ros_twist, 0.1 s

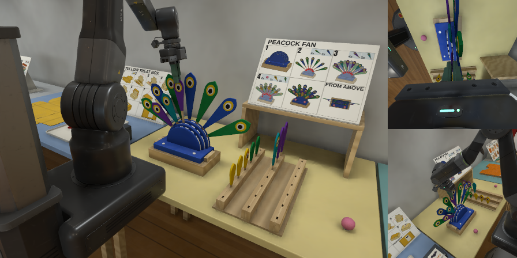R 498 71 333, 0 -18 -98, 100 0 0, 3. Base. Camera -319 -504 557, 79 47 -40, 53 -85 3

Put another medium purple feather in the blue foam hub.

twist: {linear: {x: -0.001, y: -0.013, z: -0.077}, angular: {x: 0.00, y: 0.00, z: 0.00}}
gripper: {position: 0.000}
cmd_vel: {linear: {x: 0.000, y: 0.000}, angular: {z: 0.00}}
